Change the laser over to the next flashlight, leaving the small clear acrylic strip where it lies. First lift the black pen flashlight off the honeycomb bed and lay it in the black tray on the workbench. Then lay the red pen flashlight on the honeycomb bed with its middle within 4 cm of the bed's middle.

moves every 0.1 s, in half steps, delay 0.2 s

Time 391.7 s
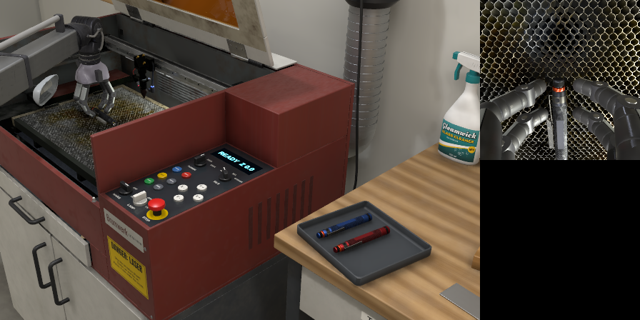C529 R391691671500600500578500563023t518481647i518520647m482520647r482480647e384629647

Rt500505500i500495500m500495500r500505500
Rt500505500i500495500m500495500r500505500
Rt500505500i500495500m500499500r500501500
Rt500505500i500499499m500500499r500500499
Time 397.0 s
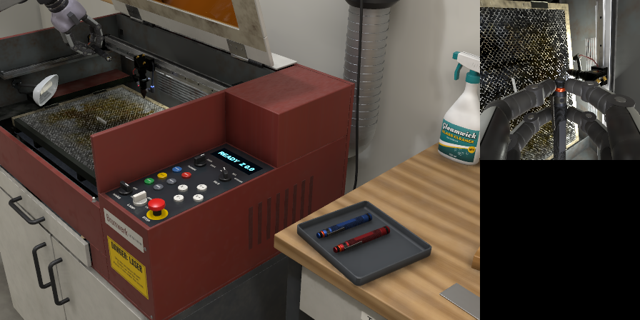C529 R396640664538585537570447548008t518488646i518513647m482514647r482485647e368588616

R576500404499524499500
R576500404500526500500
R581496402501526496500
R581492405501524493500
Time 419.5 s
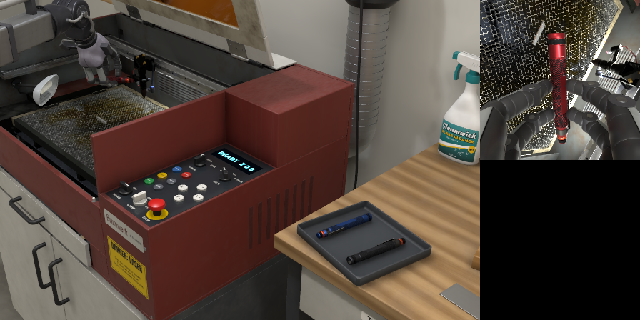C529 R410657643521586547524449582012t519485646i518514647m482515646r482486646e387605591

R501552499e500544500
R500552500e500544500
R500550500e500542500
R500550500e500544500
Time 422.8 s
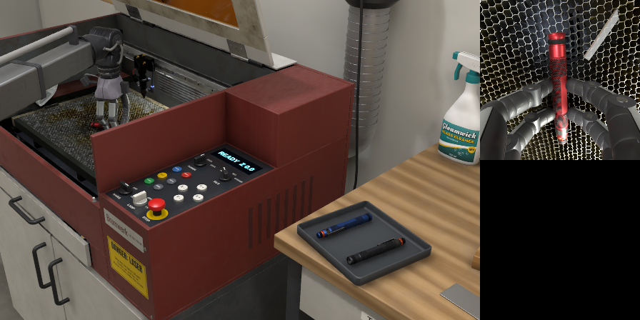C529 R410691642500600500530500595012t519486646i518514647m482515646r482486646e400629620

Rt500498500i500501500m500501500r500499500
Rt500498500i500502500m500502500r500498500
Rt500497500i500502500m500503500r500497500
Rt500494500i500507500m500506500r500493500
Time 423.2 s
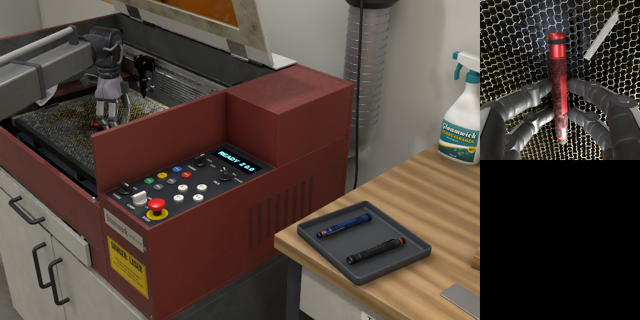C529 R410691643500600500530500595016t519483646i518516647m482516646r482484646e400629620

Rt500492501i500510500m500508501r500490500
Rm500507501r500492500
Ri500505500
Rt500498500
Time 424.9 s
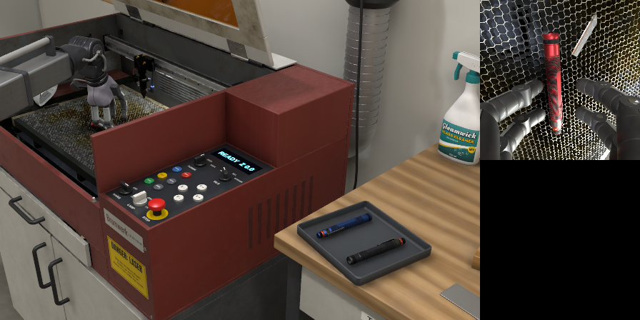C529 R410686642516592537526460588036t519474646i518526647m482526647r482474646e390629597

R499480499517500492500
R499488499510500496500
hold
hold
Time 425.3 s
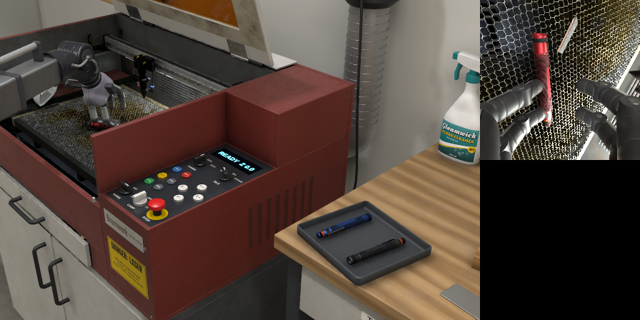C529 R409681642521585549524447582036t519474646i518526647m482526647r482474646e386629590

hold
R500496500
R500486500e500484500
R500470500e500470500
R500454500e499460499
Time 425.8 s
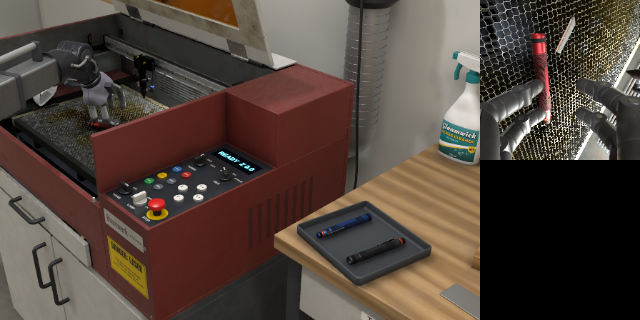C529 R409680642521585549524447581036t519474646i518526647m482526647r482474646e386628590

R500444500e497454494
R500444500e497456494
R500448500e499456496
R500448500e499456499
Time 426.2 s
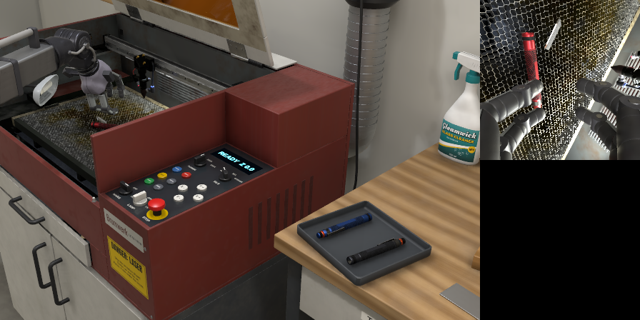C529 R409670642522584550524446581036t519474646i518526647m482526647r482474646e386618589

R500448500e499456499
R500450500e500456500
R500458500e501456504
R500470500e503466506
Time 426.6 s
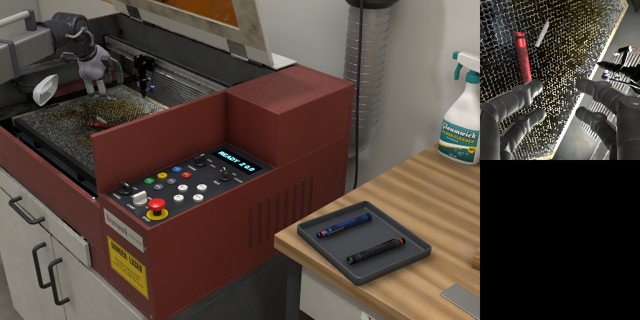C529 R410660642522584550524446581036t519474646i518526647m482526647r482474646e386608589

hold
hold
hold
hold
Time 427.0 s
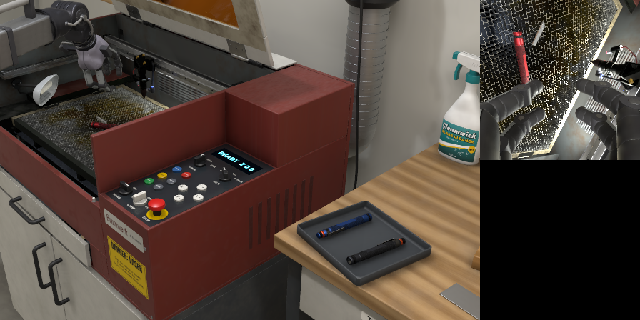C529 R409656642521585549524447581036t519474646i518526647m482526647r482474646e386604590

hold
hold
hold
hold
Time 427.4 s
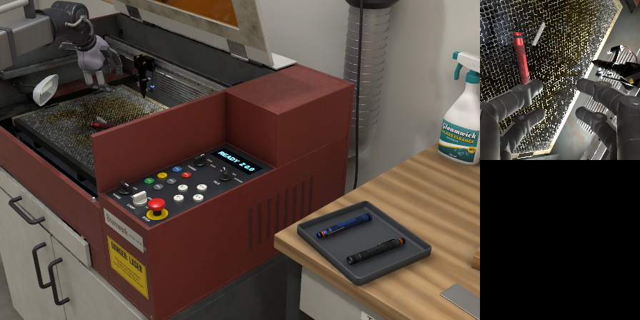C529 R409656642521585549524447581036t519474646i518526647m482526647r482474646e386604590

hold
hold
hold
hold
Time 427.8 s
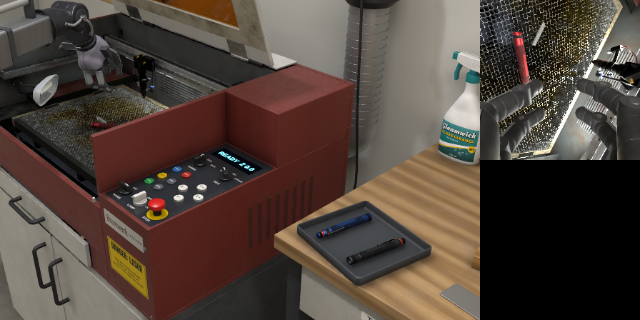C529 R409656642521585549524447581036t519474646i518526647m482526647r482474646e386604590

done
